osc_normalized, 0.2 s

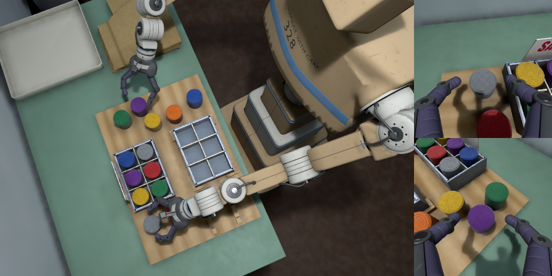R 527 -217 109, 53 47 -71, 66 -75 -1, 71, tips 0 -44 146, 0 43 147. L 649 183 108, 74 -11 -67, -15 -99 0, 70, tips 0 44 146, 0 -43 147. Base. Camera 510 270 1315, -10 -20 -97, -89 45 0

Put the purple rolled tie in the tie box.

[0.003, -0.003, -0.003, 0.000, 0.000, 0.000, -0.13, 0.000, 0.000, 0.000, 0.000, 0.000, 0.000, 0.000, 0.000, 0.000, 0.000, 0.000, 0.000, -0.12, 0.000, 0.000, 0.000, 0.000, 0.000, 0.000, 0.000, 0.000, 0.000]
